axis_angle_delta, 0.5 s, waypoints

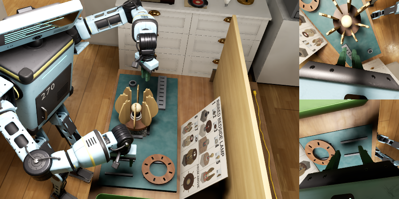R 529 -148 136, -1 2 -100, -92 -40 0, 56. L 457 215 315, 0 0 -100, -91 41 0, 17. Base. Camera 860 -719 1282, -25 62 -74, 91 42 5

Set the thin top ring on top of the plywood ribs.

right position: 6.8 6.2 -4.1; rotation: -0.01 -0.16 0.99 4.2
left position: -7.8 9.8 0.0; rotation: -0.13 0.99 0.09 0.2
base: 0.0 0.0 0.0
